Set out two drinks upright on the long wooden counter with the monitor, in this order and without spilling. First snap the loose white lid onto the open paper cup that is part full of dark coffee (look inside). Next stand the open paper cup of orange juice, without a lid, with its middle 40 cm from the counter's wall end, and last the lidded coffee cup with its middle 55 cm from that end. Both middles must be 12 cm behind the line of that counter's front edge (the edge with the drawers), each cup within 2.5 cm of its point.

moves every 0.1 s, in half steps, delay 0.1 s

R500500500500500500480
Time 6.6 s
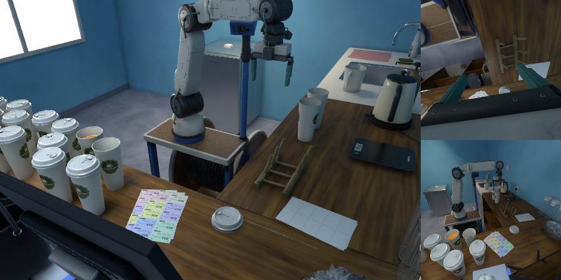C531 R549599505500600500586500449110

R495504491
R489510479
R479520457500498500500
R467530434
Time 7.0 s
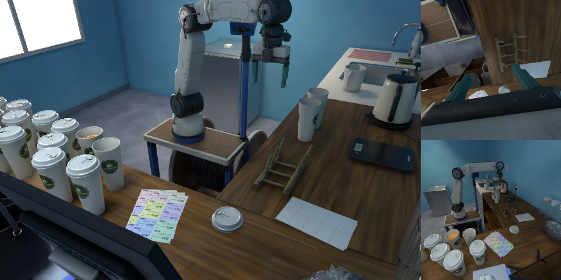C531 R546601500500600500586500450090

R458540416500496500500
R453546407500496500500
R452550401500494500500
R451552399498494501500
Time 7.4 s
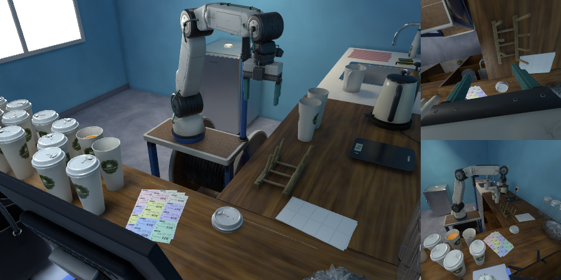C531 R538609483500600501588500452090

R450554402498494501500
R451556404500494500500
R453562403500494500500
R455566406498494501500
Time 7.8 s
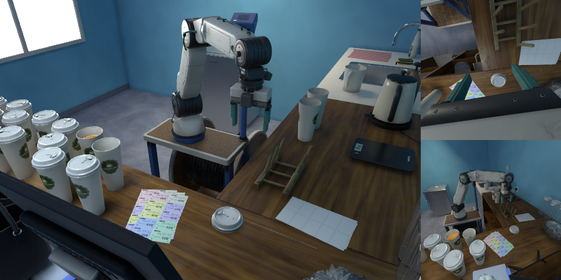C531 R526624458500600501590500457090

R455568411498494501500
R456572413498494501500
R458578416498494501500
R460580420500494500500
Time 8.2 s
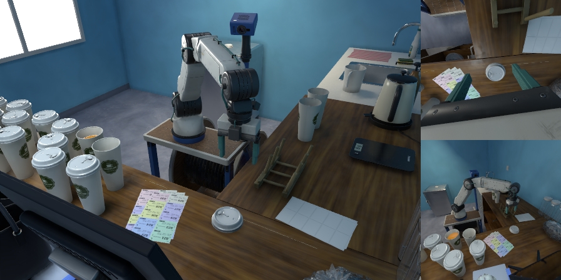C531 R516640439500600500592500461090

R463582427500496500500
R469580437498496501500
R478564455
R485546472
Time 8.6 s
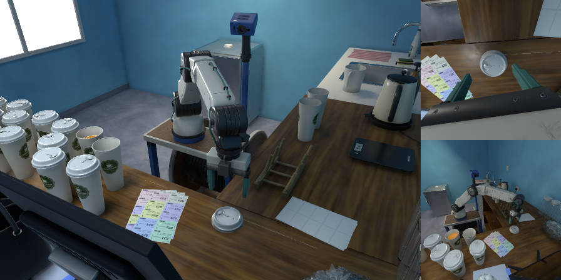C531 R509657425500600500593501464090

R492524486
hold
hold
hold
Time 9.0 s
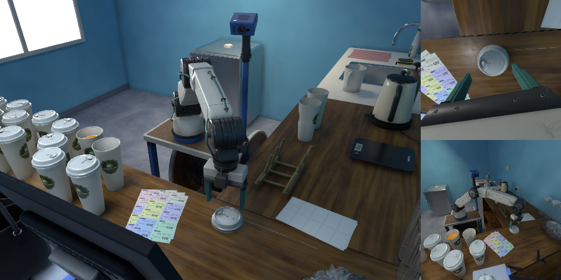C531 R508660423500600500593500464090

hold
R504518498
R506540499
R506558499
R505562497
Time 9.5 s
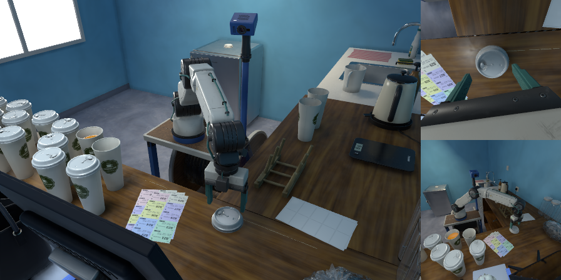C531 R509666423499600500593501464090

R504552498
R501530502
R498512501
R500504500
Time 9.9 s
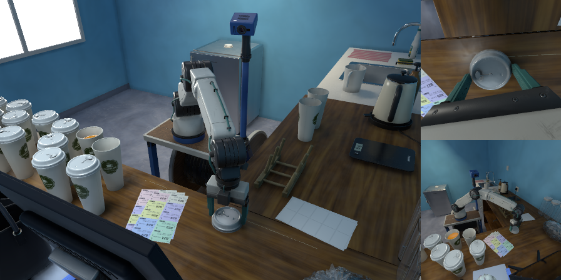C531 R509675422500600500593500464090

hold
R500504500500500500500
hold
R500504500500500500496
R500502500
R500500500
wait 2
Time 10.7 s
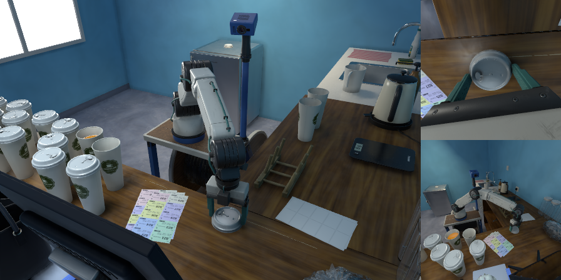C531 R509675422500600500593500464086

R500500500500500500496
hold
R500500500500500500496
hold
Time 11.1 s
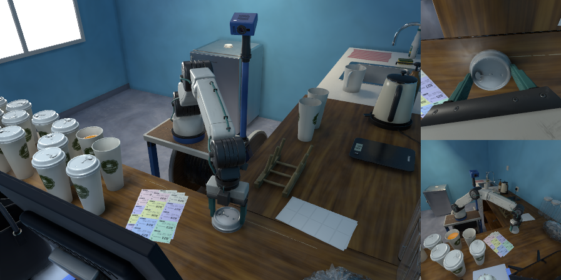C531 R509675422500600500593500464079

R500500500500500500496
hold
R500498500
R498484501
R495464503
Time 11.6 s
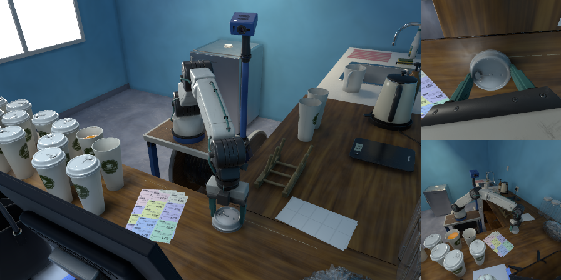C531 R509674422500600500593500464078

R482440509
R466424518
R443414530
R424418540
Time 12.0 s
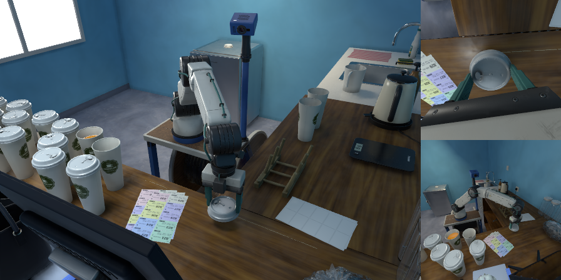C531 R504660425500600499593500464078

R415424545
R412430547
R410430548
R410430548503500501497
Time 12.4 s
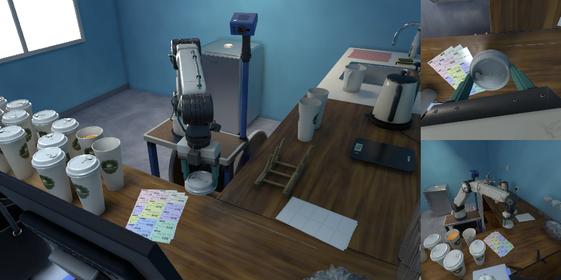C531 R487646434500600499593500464075

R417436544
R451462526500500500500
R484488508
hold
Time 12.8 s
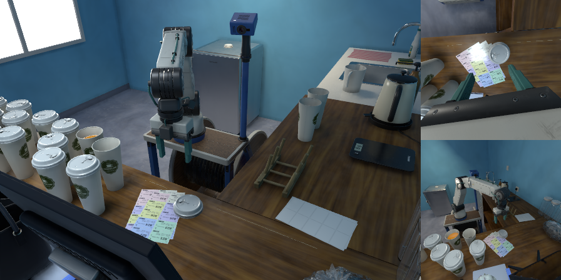C531 R471633443501600500593499464072

hold
R504514498500500500518
R507530496
R513552491
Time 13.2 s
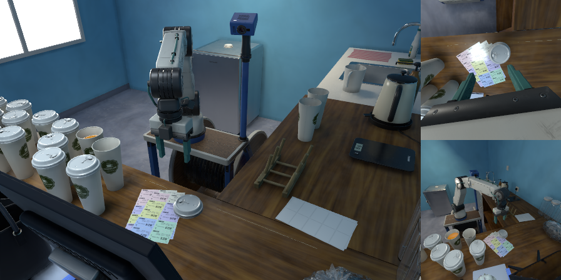C531 R471635442500600500593500464072

R520570487
R525590482
R526600484
R520602487
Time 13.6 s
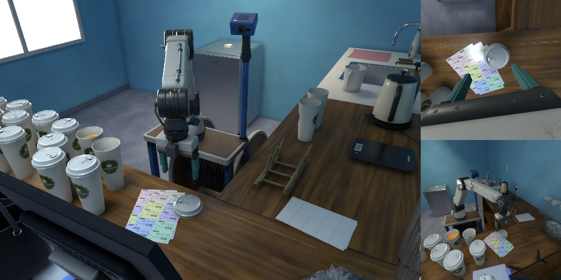C531 R476652439500600500593500464090

R515596490
R508578494
R504554498
R501536502
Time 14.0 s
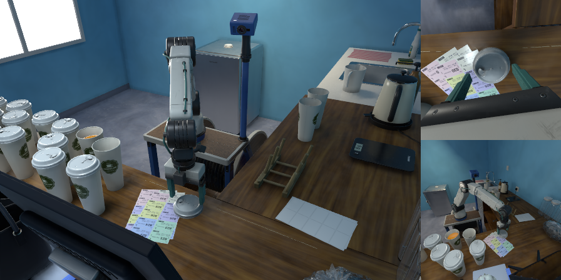C531 R479671437500600500593500464090

R500522500
hold
hold
R500502500500500500496
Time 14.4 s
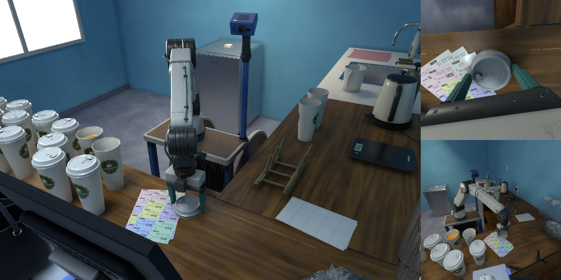C531 R479675437500600500593500464090

R500500500
hold
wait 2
R500500500500500500496
hold
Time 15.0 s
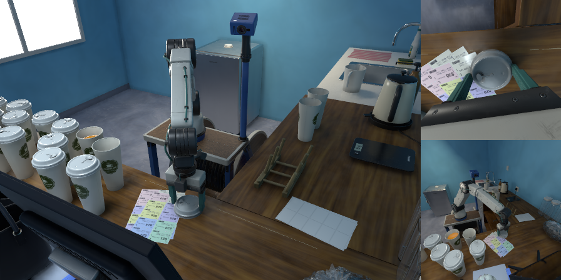C531 R479675437500600500593500464082

R498500501500500500496
hold
R500500500500500500496
hold
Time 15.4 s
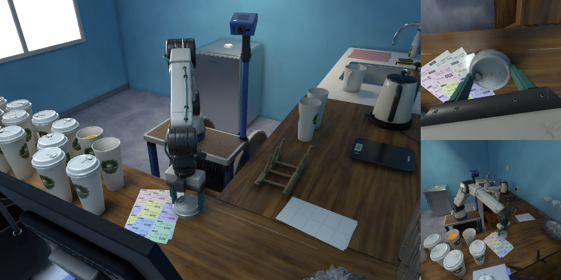C531 R479675437500600500593500464080

hold
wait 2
R500482500
R496460502
R489432508
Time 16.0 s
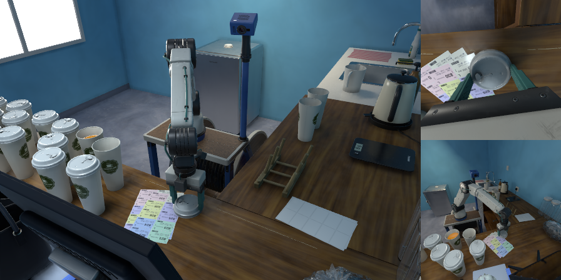C531 R479672437500600500593500464080

R477410512
R464396521
R451392528
R444390532
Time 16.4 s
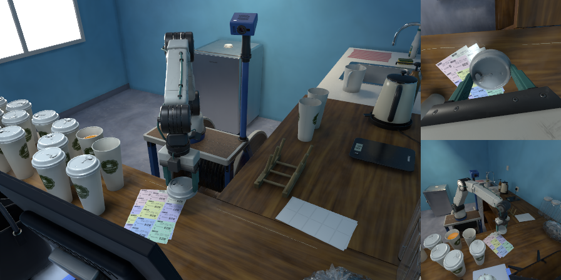C531 R472652441500600500593500464080

R439396535
R433402536
R427410537
R420434538
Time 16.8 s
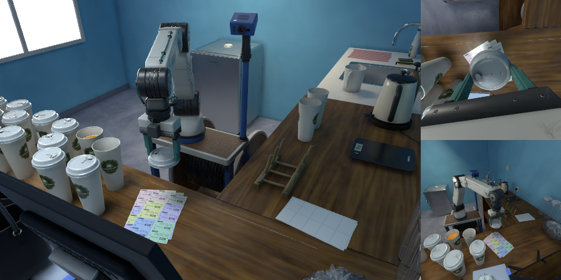C531 R458629449500600500593500464080

R418458537
R434480528
R456492519
R479498507
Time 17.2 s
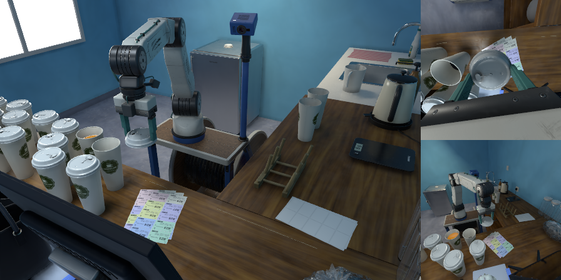C531 R443621456500600500593500464080

hold
R500500500
hold
R498500501
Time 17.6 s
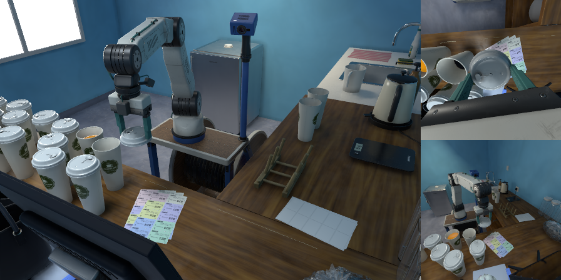C531 R441621456500600500593500464080

R487504505501500502500
R470510511503500505500
R450518520502500508500
R432524525504500512500
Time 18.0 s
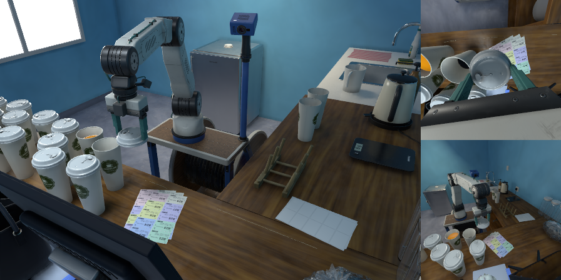C531 R435623459497600501593504464080

R425526526504500512500
R427528525504500512500
R442520524503500510500
R458514515504500507500
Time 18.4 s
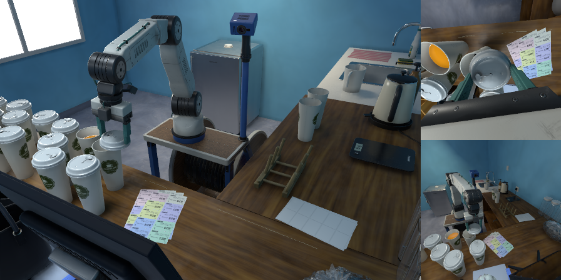C531 R420629464489599504593512464080

R470512511
R480510509501500502500
R485506506
R488504504
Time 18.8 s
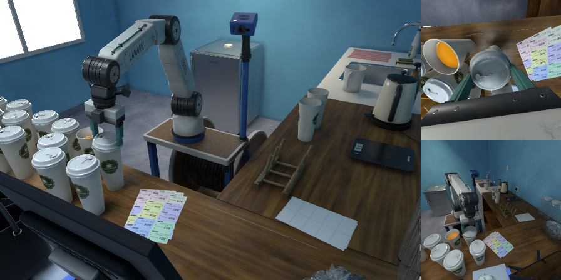C531 R414631466487599505592514465080

R488502504
R491500505
R493502504496500493500
R496506502495500487500
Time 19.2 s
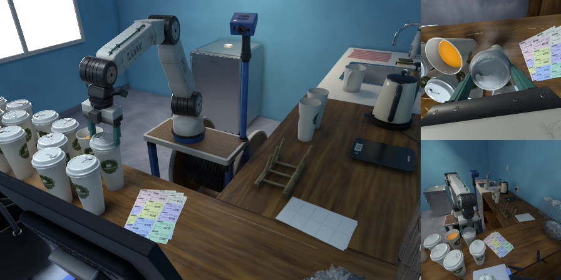C531 R412631467489599504593512464080

R498506501494500485500
R500508500494500485500
R500506500
R504508498498500496500
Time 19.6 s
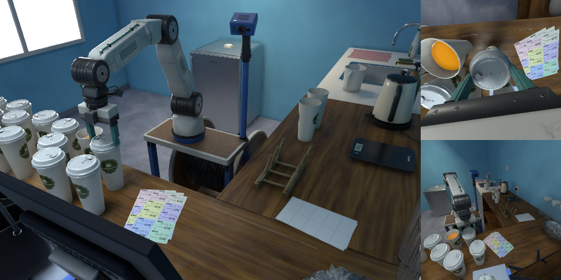C531 R412633467499600500593501464080

R502506499499500498500
hold
hold
hold
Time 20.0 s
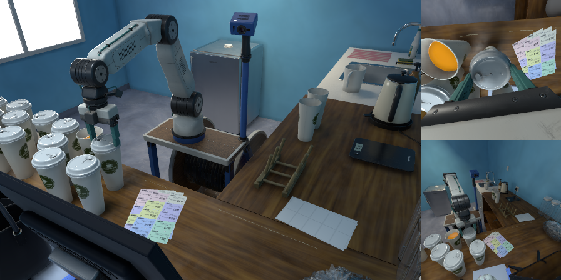C531 R413633467500600500593500464080

R500510500
R500518500
R498524501
R498528501
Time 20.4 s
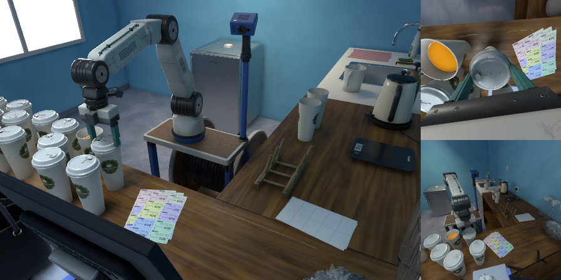C531 R413633467500600499593500464080

hold
R497526499
R497516499
R498504501
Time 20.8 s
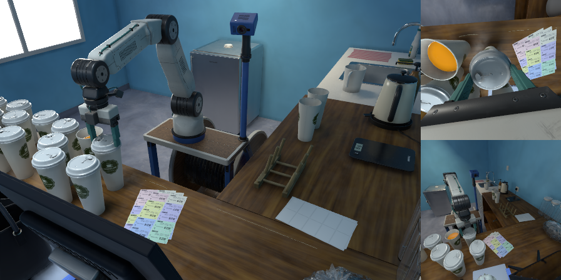C531 R413633467500600499593500464080

R498496501
R498488501
R500484500
R500484500
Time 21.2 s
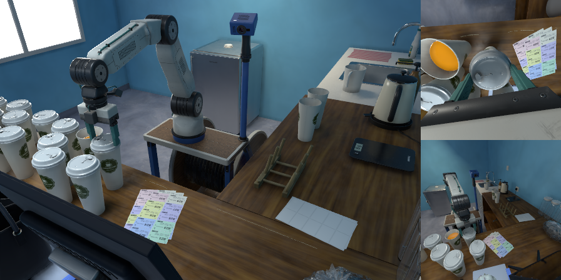C531 R412632467500600500593500464080

hold
hold
hold
R500504500
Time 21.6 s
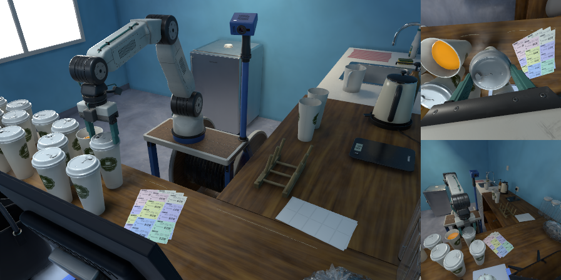C531 R412631467500600500593500464080

R500510500
R500512500
R500510500
R500506500
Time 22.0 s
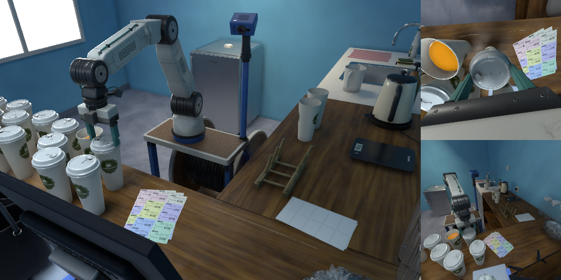C531 R412633467500600500593500464080

hold
hold
R502502499500500500522
hold
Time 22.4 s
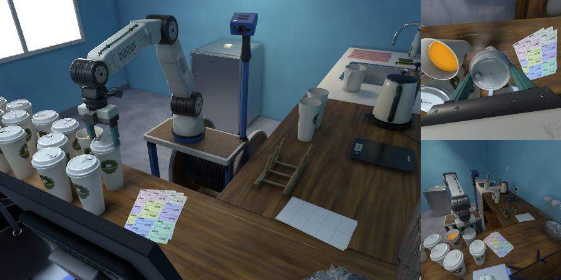C531 R412633467500600500593500464080

hold
hold
hold
hold
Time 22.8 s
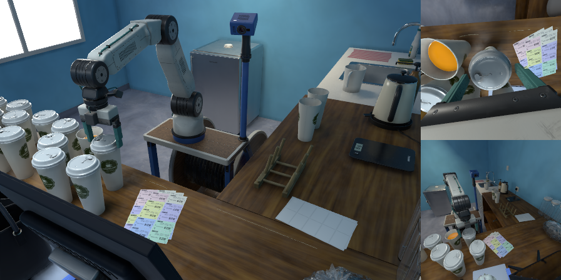C531 R413634467500600500593500464102

hold
hold
R500484500
R499470503
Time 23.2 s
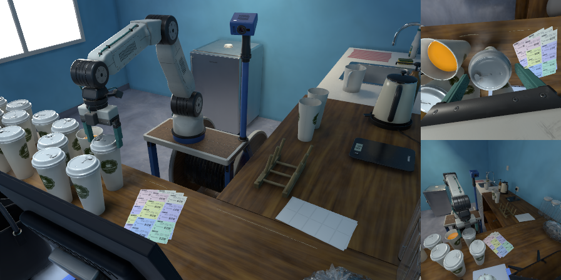C531 R413633467500600500593500464102

R497470515495502503500
R491478530488504504500
R485484553473506510500
R478494573459508517500
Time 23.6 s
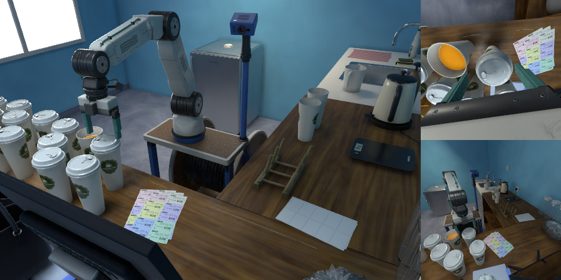C531 R410628473496599490592500462102

R476492583447510524500
R474498579444512527500
R474498579444512527500
R473502573449512527500
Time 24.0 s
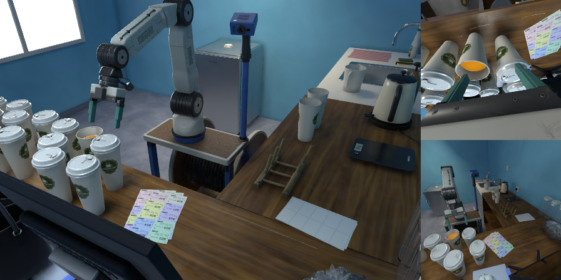C531 R405627491475584452589500454102

R473512555461510521500
R474526532472508515500
R477532508482506512500
R485528492487502509500
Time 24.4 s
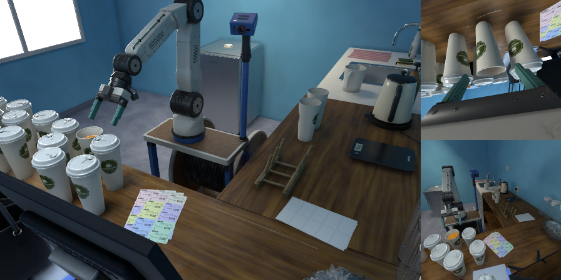C531 R400631499462567436586500448102

R491518491
hold
hold
R496508493
R491518482
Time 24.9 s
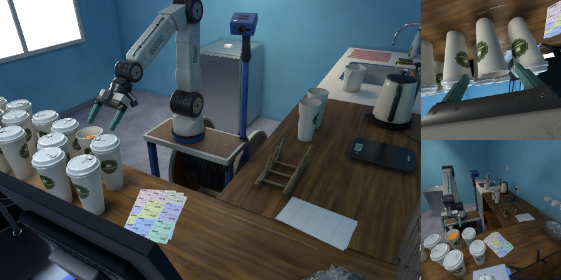C531 R398634498460564434586500448102

R481530469
R477536460
R477538460
R479534466
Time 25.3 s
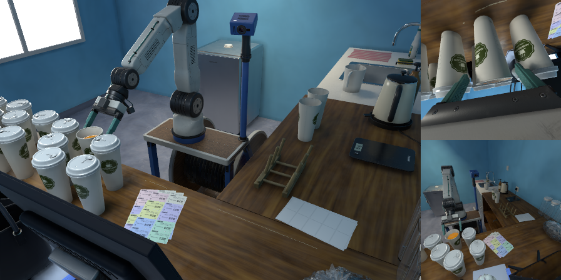C531 R395640492461564435586500448102

R484524474
R489516483
hold
R499502498
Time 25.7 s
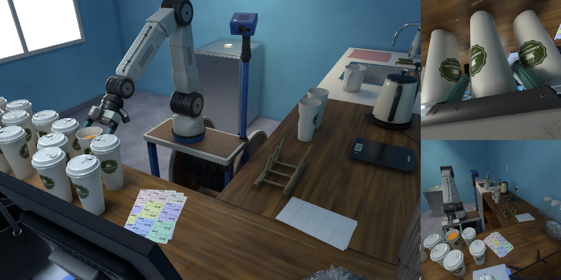C531 R391646486461564434586500448102

R500500500
hold
R500500500500502500470
hold
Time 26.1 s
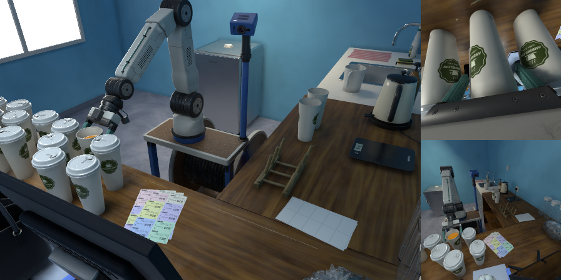C531 R391646486460564434586500448102

R502500499500500500500
hold
hold
hold
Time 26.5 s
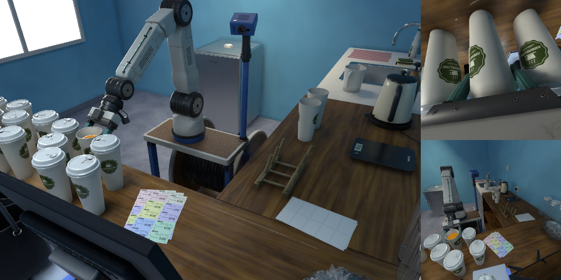C531 R391646485460564435585500448080

hold
hold
hold
R500492500
